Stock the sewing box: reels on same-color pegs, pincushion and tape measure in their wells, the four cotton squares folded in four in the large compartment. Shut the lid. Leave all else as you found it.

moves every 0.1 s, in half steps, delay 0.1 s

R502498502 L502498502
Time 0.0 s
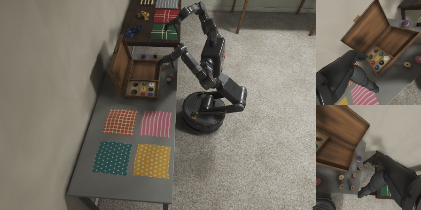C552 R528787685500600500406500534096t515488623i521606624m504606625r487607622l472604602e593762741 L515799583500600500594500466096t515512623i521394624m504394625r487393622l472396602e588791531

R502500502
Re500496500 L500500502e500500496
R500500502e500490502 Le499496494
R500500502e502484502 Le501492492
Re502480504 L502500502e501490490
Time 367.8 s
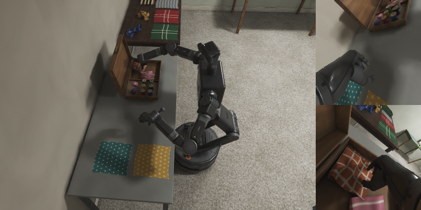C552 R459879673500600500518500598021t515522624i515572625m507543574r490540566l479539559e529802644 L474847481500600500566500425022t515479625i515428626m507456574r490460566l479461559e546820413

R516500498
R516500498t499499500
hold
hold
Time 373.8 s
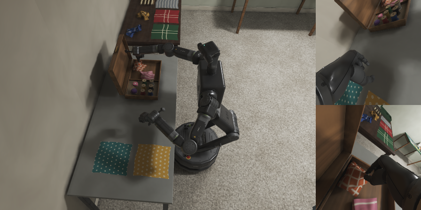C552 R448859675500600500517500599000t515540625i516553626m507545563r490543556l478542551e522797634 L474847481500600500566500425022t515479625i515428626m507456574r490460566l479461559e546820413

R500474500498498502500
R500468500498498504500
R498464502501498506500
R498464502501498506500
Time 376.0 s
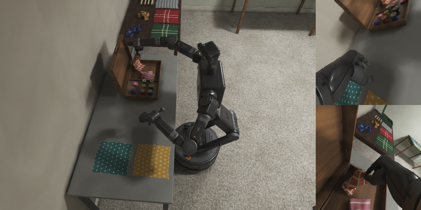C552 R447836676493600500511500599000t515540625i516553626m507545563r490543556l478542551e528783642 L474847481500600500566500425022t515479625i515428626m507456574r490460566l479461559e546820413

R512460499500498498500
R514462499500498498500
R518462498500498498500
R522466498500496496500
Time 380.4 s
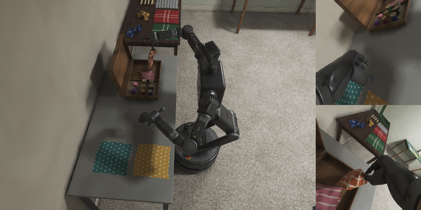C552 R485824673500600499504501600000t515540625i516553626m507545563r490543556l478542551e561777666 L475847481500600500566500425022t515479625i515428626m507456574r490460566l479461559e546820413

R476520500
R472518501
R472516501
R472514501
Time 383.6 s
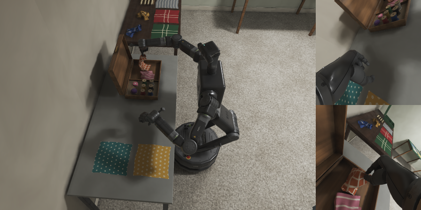C552 R459841675500600499504501600000t515540625i516553626m507545563r490543556l478542551e538793654 L474847481500600500566500425022t515479625i515428626m507456574r490460566l479461559e546820413

R502498498502498500500e496540496
Re495538494
Re497538492
Re495538490
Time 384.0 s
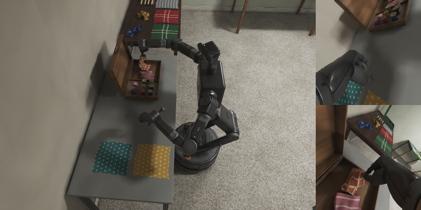C552 R459841675500600500503500600000t515540625i516553626m507545563r490543556l478542551e538801653 L474847481500600500566500425022t515479625i515428626m507456574r490460566l479461559e546820413

Re495538488
Re493536487
Re493536485
Re492536483
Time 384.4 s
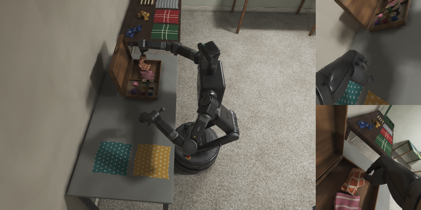C552 R459841675500600500503500600000t515540625i516553626m507545563r490543556l478542551e537808651 L474847481500600500566500425022t515479625i515428626m507456574r490460566l479461559e546820413

Re490536479
Re490534477
Re487534473
R502498500e487532473
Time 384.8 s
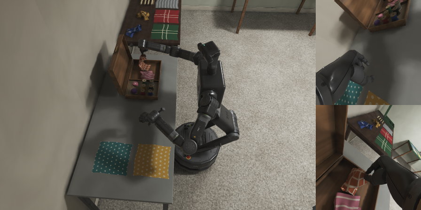C552 R459841675500600500503500600000t515540625i516553626m507545563r490543556l478542551e535816646 L474847481500600500566500425022t515479625i515428626m507456574r490460566l479461559e546820413

Re487530471
Re485528469
R502496500e487522473
R506492499e493512485
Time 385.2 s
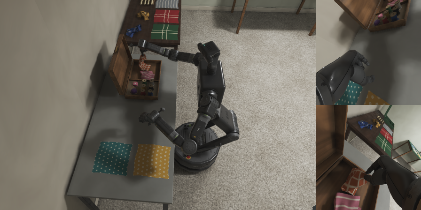C552 R459841675500600500503500600000t515540625i516553626m507545563r490543556l478542551e532821640 L474847481500600500566500425022t515479625i515428626m507456574r490460566l479461559e546820413

R508482499
R512472499
R514464499
R516458498
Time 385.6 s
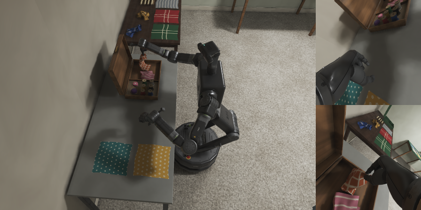C552 R461836674500600500503500600000t515540625i516553626m507545563r490543556l478542551e532821640 L474847481500600500566500425022t515479625i515428626m507456574r490460566l479461559e546820413

R516452496500500502500e491496493
R518448496502500502500e471518451
R522454496e458528422
R532462495500500498500e465524425
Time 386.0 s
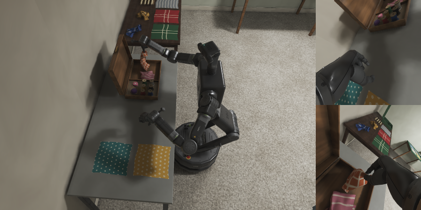C552 R464828674499600501503499600000t515540625i516553626m507545563r490543556l478542551e527823633 L475847481500600500566500425022t515479625i515428626m507456574r490460566l479461559e546820413

R538468496e474516442
R542472496e481514450
R544476498e486514455
R546476498e488510461
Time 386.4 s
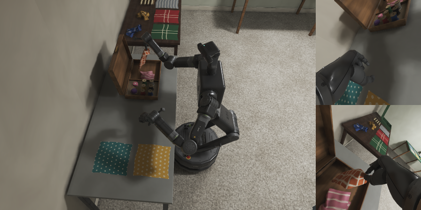C552 R471822673499600500503500600000t515540625i516553626m507545563r490543556l478542551e523826622 L474847481500600500566500425022t515479625i515428626m507456574r490460566l479461559e546820413

R546478496e491508467
R546478496e491504469
R546478498500498500500e491502471
R544478498e492500475
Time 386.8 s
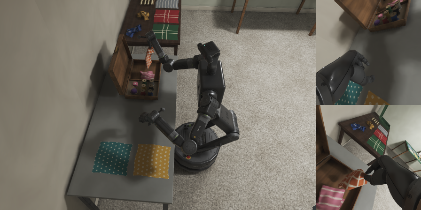C552 R481817672499600500503500600000t515540625i516553626m507545563r490543556l478542551e521828615 L474847481500600500566500425022t515479625i515428626m507456574r490460566l479461559e546820413

R546478496e492498479
R546480496e494498480
R548484497e496500480
R548490499500500498500e498504484
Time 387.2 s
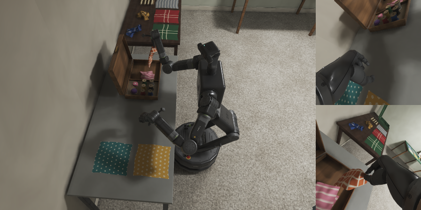C552 R491813671499600500502500600000t515540625i516553626m507545563r490543556l478542551e520827611 L474847481500600500566500425022t515479625i515428626m507456574r490460566l479461559e546820413

R550494497500498498500e499508486
R550496497e501508488
R550498497e503508488
R550500497e503508490
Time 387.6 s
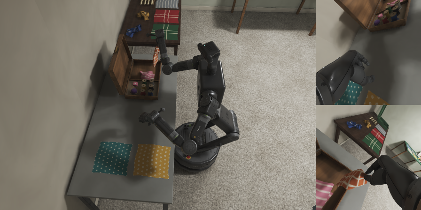C552 R499813671500600500501500600000t515540625i516553626m507545563r490543556l478542551e520829609 L474847481500600500566500425022t515479625i515428626m507456574r490460566l479461559e546820413

R550500497e501508490
R550498499e499506492
R550498499e501504494
R550500497500498500500e502504496
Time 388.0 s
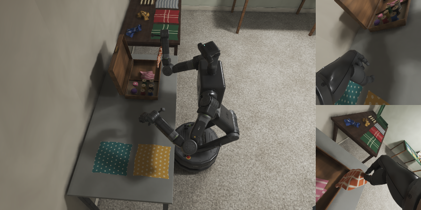C552 R509813670500600500501500600000t515540625i516553626m507545563r490543556l478542551e520830607 L474847481500600500566500425022t515479625i515428626m507456574r490460566l479461559e546820413

R550500497e502504496
R550502497e499502492
R544508498e496500482
R532526499e497506466
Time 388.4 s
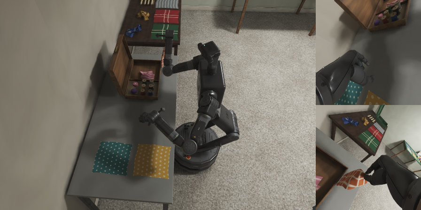C552 R519813669499600500500500600000t515540625i516553626m507545563r490543556l478542551e520830605 L474847481500600500566500425022t515479625i515428626m507456574r490460566l479461559e546820413

R518538500e502516462
R510546501e511526467
R498542502e518534482
R482536502e519534492
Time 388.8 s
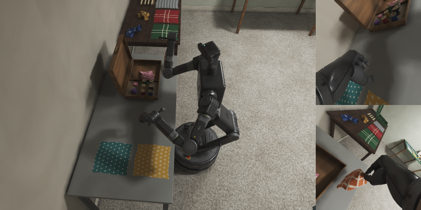C552 R523821669500600500500500600000t515540625i516553626m507545563r490543556l478542551e522835599 L474847481500600500566500425022t515479625i515428626m507456574r490460566l479461559e546820413

R468526503
R458516504e508512495
R454510504e506508501
R454510504
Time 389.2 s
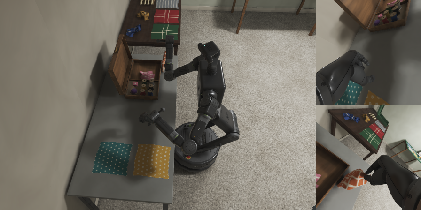C552 R515826669500600500500500600000t515540625i516553626m507545563r490543556l478542551e524838598 L474847481500600500566500425022t515479625i515428626m507456574r490460566l479461559e546820413

R456514504e502506500
R458516504e506508501
R460520504e506510499
R460522504
